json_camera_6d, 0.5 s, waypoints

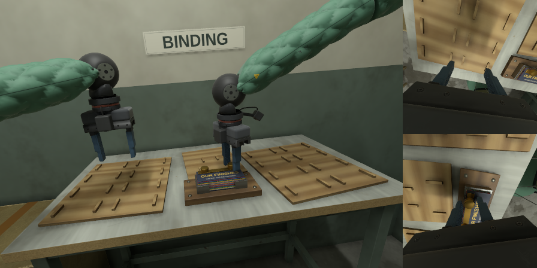R 88 86 554, 8 95 31, 48 23 -85, 34. L -224 54 508, 8 95 31, 99 -11 10, 70. Camera 331, -7 -95 -30
{"right": {"position": [0.088, 0.086, 0.554], "rotation": [0.874, -0.215, 0.436, 0.480, 0.234, -0.846], "gripper": 0.034}, "left": {"position": [-0.224, 0.054, 0.508], "rotation": [-0.126, -0.295, 0.947, 0.989, -0.113, 0.096], "gripper": 0.070}}

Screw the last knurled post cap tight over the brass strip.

{"right": {"position": [0.088, 0.085, 0.555], "rotation": [0.174, -0.318, 0.932, 0.982, -0.018, -0.189], "gripper": 0.034}, "left": {"position": [-0.223, 0.054, 0.509], "rotation": [-0.126, -0.295, 0.947, 0.989, -0.112, 0.097], "gripper": 0.070}}
